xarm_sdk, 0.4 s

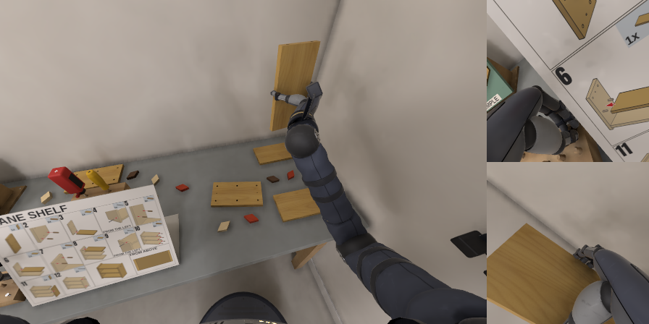R 646 -142 439, 91 42 0, 42 -91 0, 96, tips 15 -10 121, 21 119 116, 3 119 116, -13 119 115, -28 112 97. L 246 695 52, 0 0 -100, -94 -33 0, 0, tips 16 -41 125, 24 -56 126, 6 -52 125, -10 -40 64, -21 -40 58. Base. Head 0 47. Camera 130 0 674, 68 0 -73, 0 -100 0
right.set_servo_cartesian([646.5, -141.8, 439.0, 62.1, -89.9, 142.7])
right.set_gripper_position(850)
right.move_thumb(14.7, -10.4, 121.4)
right.move_index(20.7, 119.1, 115.8)
right.move_middle(3.5, 119.4, 115.8)
right.move_ring(-13.0, 118.8, 114.9)
right.move_little(-28.1, 112.2, 96.7)
left.set_servo_cartesian([245.6, 694.8, 52.2, -179.8, 0.1, -70.5])
left.set_gripper_position(0)
left.move_thumb(15.5, -40.8, 124.8)
left.move_index(23.8, -55.7, 125.9)
left.move_middle(6.0, -52.3, 125.5)
left.move_ring(-9.7, -40.3, 64.0)
left.move_little(-20.9, -39.7, 58.0)
base.move(0.0, 0.0, 0.0)
head.move(0.1, 47.1)

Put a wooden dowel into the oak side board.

right.set_servo_cartesian([646.1, -141.7, 439.8, 61.5, -89.8, 143.3])
right.move_thumb(17.1, 15.3, 124.4)
right.move_index(21.7, 106.1, 120.9)
right.move_middle(4.0, 114.5, 116.9)
right.move_ring(-12.1, 112.0, 117.7)
right.move_little(-28.2, 112.3, 96.8)
left.set_servo_cartesian([245.0, 695.0, 66.8, -179.8, 0.1, -70.5])
left.move_thumb(15.5, -42.6, 124.4)
left.move_index(23.0, -54.0, 124.8)
left.move_middle(6.0, -50.8, 125.8)
left.move_ring(-9.7, -40.2, 64.3)
left.move_little(-20.6, -39.7, 58.0)
base.move(-0.1, 0.0, 0.0)
head.move(-0.1, 47.0)
